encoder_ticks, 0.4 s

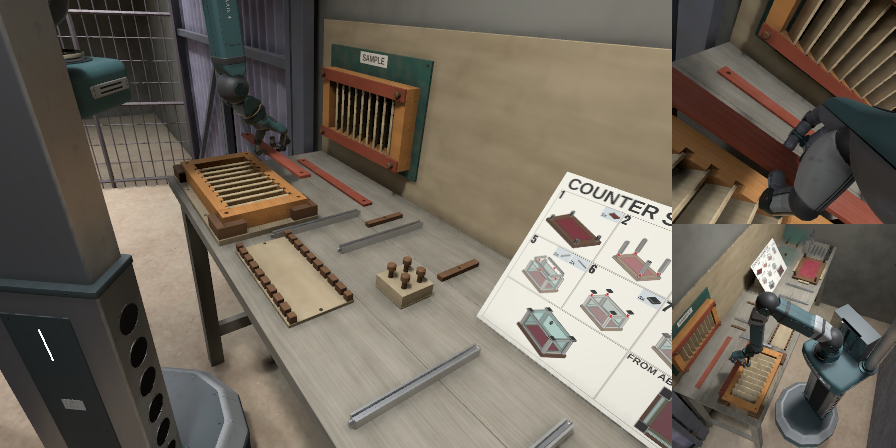R joints 43 55 122 -33 14, 427 -307 98, 11 9 -99, 59 -80 -1, 16, tips 17 25 107, 18 67 108, 6 45 63. Torso joints 870. Base. Camera -636 -565 482, 87 5 -49, 8 -100 3
2532,2668,3431,1669,2205,16,17,25,107,18,67,108,6,45,63,870,0,0,2048

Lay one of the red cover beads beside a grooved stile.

2531,2664,3451,1656,2206,1,17,27,105,18,62,106,6,45,63,870,0,0,2048
